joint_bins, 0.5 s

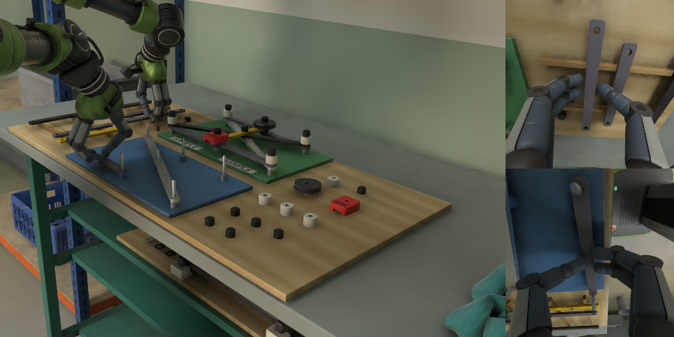R joints -41 -18 99 -29 -49 -124, 342 -37 37, 0 10 -99, -100 1 0, 6, tips 0 -12 128, 12 12 131, -12 12 131. L joints -14 32 37 -39 -82 -66, 600 165 33, 0 0 -100, 0 100 0, 21, tips 0 19 145, 12 -18 147, -12 -18 147. Torso joints 817. Base. Camera -155 -964 429, 65 66 -37, 72 -69 4

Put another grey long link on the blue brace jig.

128 128 128 128 128 128 17 128 115 136 128 138 132 128 140 135 128 128 127 128 128 128 0 128 124 128 128 132 128 128 134 128 128 128 128 128
